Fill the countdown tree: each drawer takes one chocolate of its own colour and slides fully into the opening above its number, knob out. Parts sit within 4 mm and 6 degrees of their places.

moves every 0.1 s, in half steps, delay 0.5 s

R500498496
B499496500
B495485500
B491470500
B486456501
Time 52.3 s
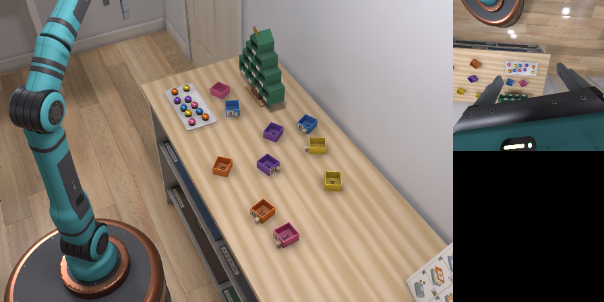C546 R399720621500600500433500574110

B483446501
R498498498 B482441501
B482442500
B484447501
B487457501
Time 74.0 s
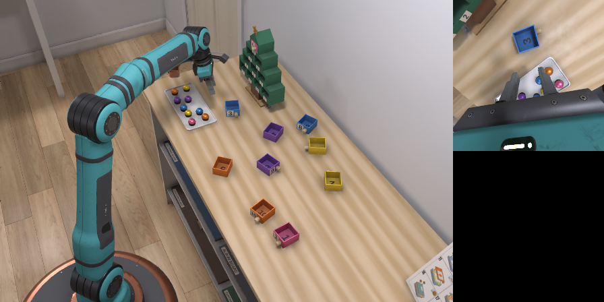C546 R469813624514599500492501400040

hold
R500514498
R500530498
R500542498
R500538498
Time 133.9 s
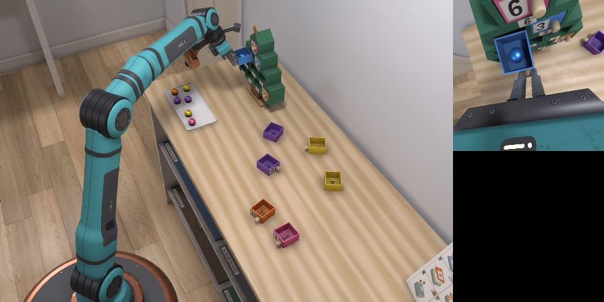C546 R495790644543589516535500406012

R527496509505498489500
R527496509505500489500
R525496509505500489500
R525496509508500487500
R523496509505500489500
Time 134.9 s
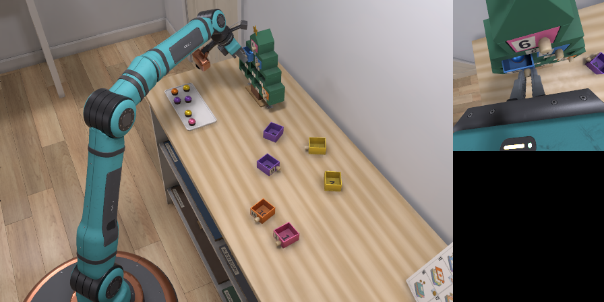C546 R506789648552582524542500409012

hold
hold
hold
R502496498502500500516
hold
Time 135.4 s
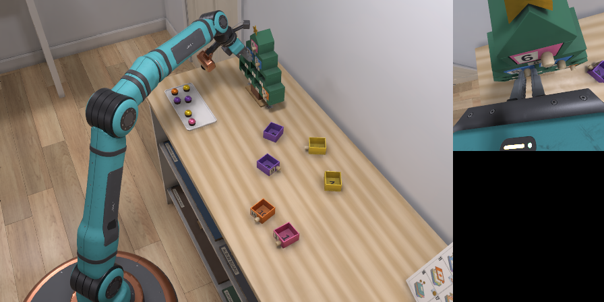C546 R510789649555580525542500409012

hold
hold
R495496491
R482494486
R460498477498504500500
R441506475498510504500
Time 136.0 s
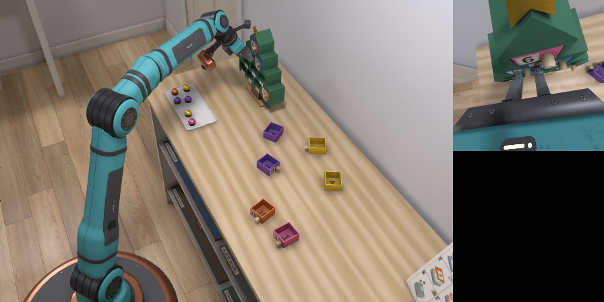C546 R510788650554580526542501409027

R418528476494524513500
R396552475491544527500
R374572475491562537512
R362582475492574545500
R358584477498578550500
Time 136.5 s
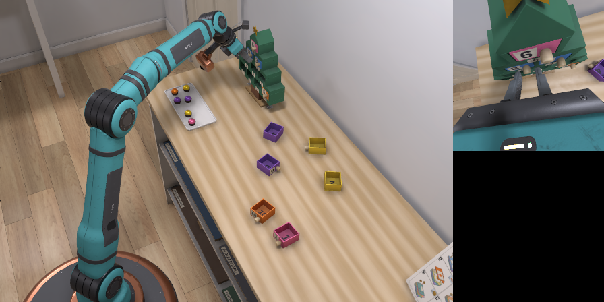C546 R506788647554580525541500409028

R356584478504580551500
R359582481510578550500
R365576486515576546500
R388562490516562538500
R420542494513544528500
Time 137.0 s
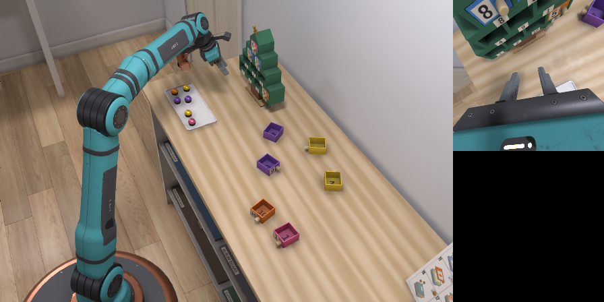C546 R481802643539592502502501400040

R454524496508526515500
R478510497
hold
hold
hold
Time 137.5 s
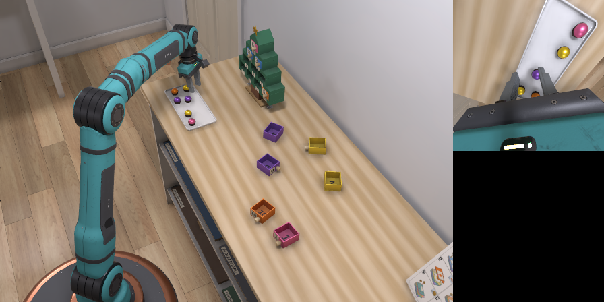C546 R452819640505600498448501415040

hold
hold
R500512498
R500528498500500502500
R500540498
R500540498
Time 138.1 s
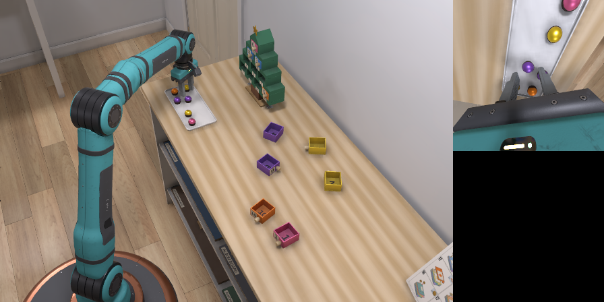C546 R448822640501600500441500419040

R500530498
R500518498
R500506498
hold
hold
R498496498502500500497
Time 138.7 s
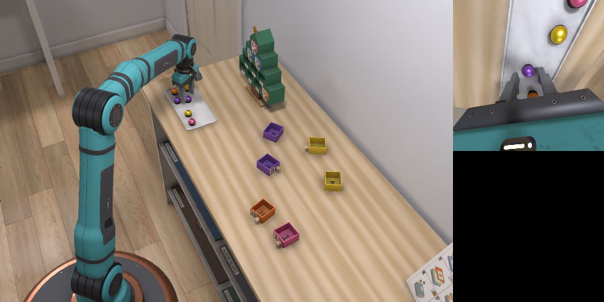C546 R448829640500600499441499419040

hold
R500496498500500500497
R500498498
R500498498500500500497
hold
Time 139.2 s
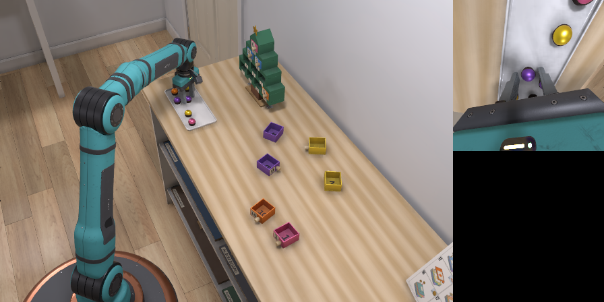C546 R448831640500600500441499419039

R500496498502500500497
hold
R500498498500500500497
hold
hold
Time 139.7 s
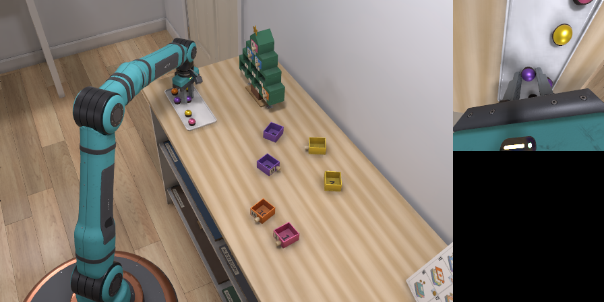C546 R448831640500600500441500419031

hold
R501484494500504500500
R508470487500512500500
R529452463500534500500
R552444438500556500500
R578448407500570500500
R592458388500572500500
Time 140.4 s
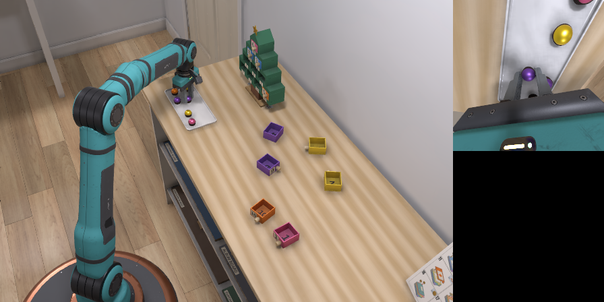C546 R448831640500600500441500419029

R602474375500568500500
R604482374500564498500
R604490372500560498500
R606492372498560498500
R606496370498560500500
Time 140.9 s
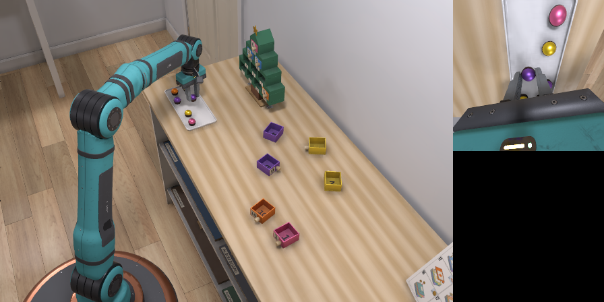C546 R458821628499600500417500444029

R606498372498560500500
R606500372498560498500
R606500372498560498500
R606502372498560498500
R606504372498562500500
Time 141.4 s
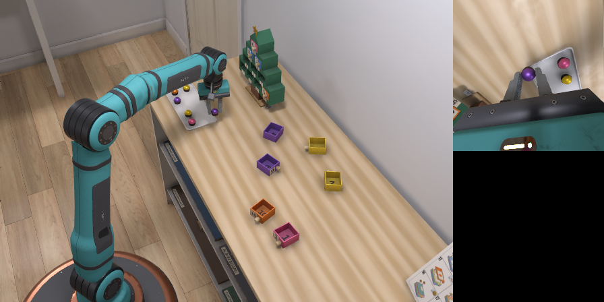C546 R481818600499600501400499491029

R604504374498562498500
R599506379498558498500
R583508399498548498500
R562506425498536500500
R535504458
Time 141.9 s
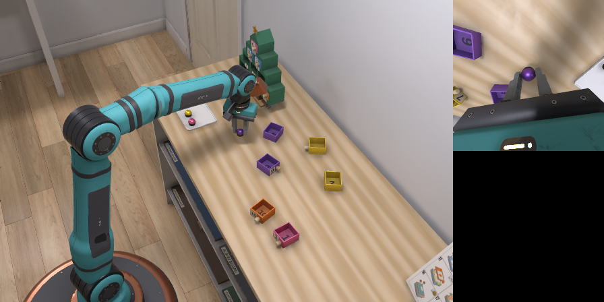C546 R505819572499600501407499538029

hold
hold
R498498500500500498500
hold
hold
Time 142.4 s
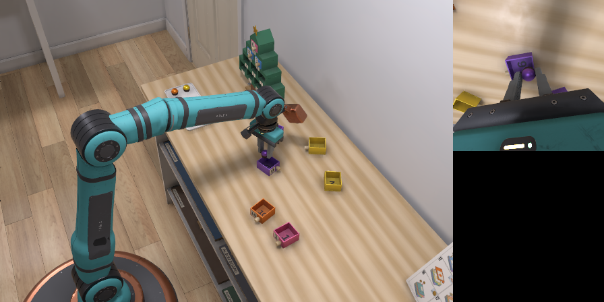C546 R524820549499600501429499571029

hold
hold
R496498502
R496498503
hold
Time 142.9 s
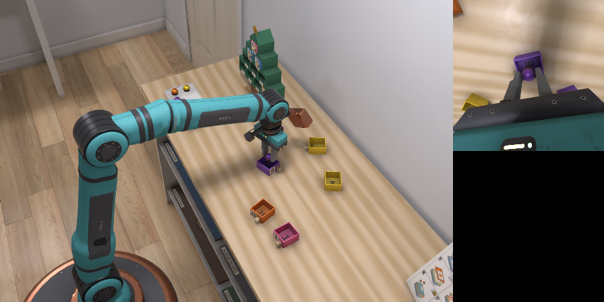C546 R525821548500600500430500571029

R498496502
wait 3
R498516498
R496532498
R496546498
R498542500
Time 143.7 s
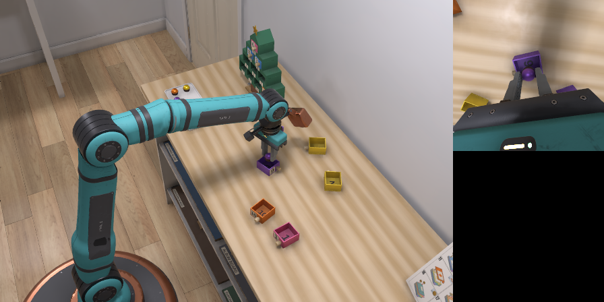C546 R524821548500600500430500571029

R498534500
R498524500
R498512500
R498506500500500500504
hold
hold
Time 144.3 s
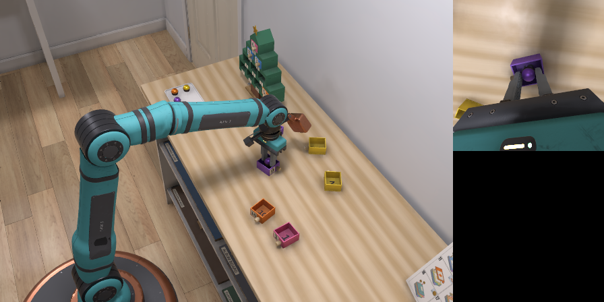C546 R524829548500600500430500571029

hold
hold
hold
R498482500
R498464500500502500500
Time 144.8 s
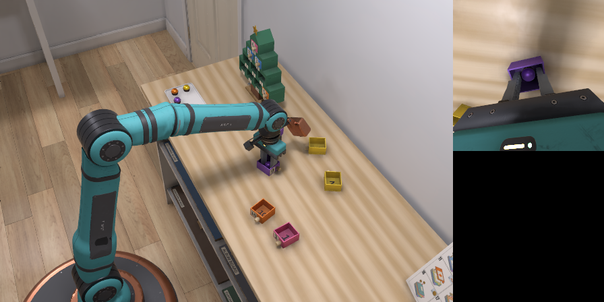C546 R524831548500600500430500571033

R498450498498508500500
R500450496496520503497
R507460491493546509500
R514472486492574515500
R518484482491600521500
R518490482493612525500
R520494484497618528500
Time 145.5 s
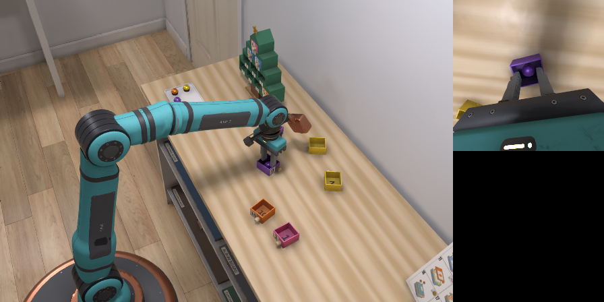C546 R524825548499600499434500575030

R522498487501618528500
R524500489505616527500
R524502489509606525500
R524502489510582517500
R522502489507554511500
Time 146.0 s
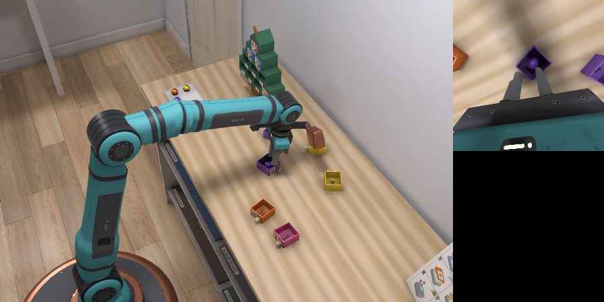C546 R528821544482598501501499600030

R513500494503526504500
hold
hold
hold
hold
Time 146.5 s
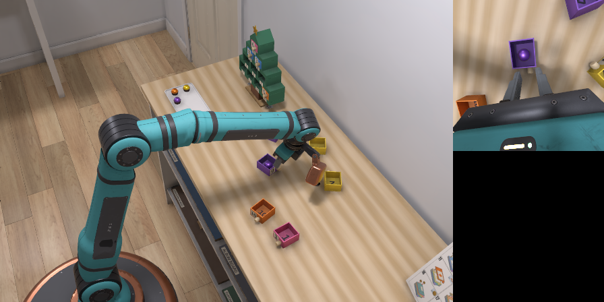C546 R534822542474594524569500573030

R496516503
R493534505
R491546507
R491542505500500498500
R492532503
R496520503
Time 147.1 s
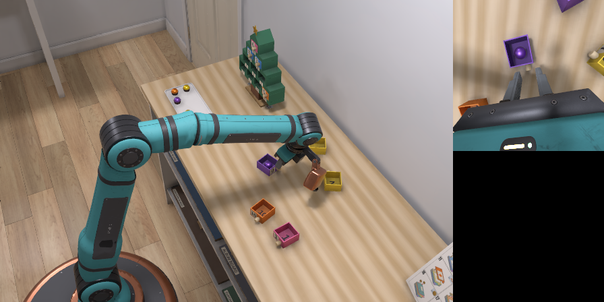C546 R535823542475593526572500570030

R496510502
R498504502
hold
hold
R498498500500500500470
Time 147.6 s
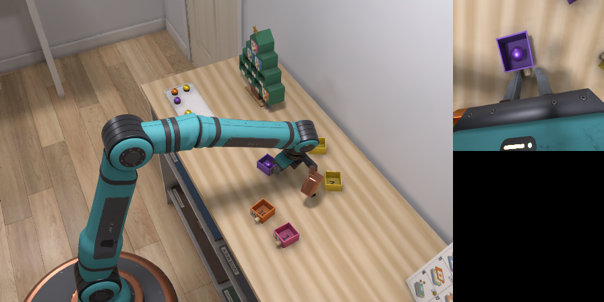C546 R534832543475593526572500570030

hold
hold
hold
hold
hold
R496488502500492498500
